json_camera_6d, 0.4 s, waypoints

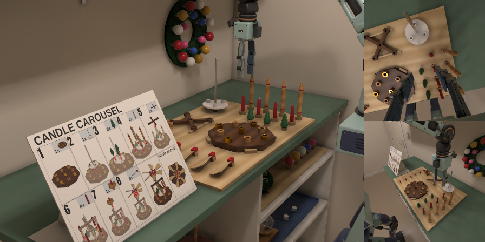R 236 -188 1796, 1 94 34, 59 -28 76, 61. Base. Camera 649, 0 -94 -35
{"arm": {"position": [0.236, -0.188, 1.796], "rotation": [-0.810, -0.193, 0.553, 0.586, -0.276, 0.762], "gripper": 0.061}, "base": [0.000, 0.000, 0.000]}

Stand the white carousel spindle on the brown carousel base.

{"arm": {"position": [0.177, -0.155, 1.856], "rotation": [-0.810, -0.202, 0.550, 0.586, -0.277, 0.761], "gripper": 0.031}, "base": [0.000, 0.000, 0.000]}
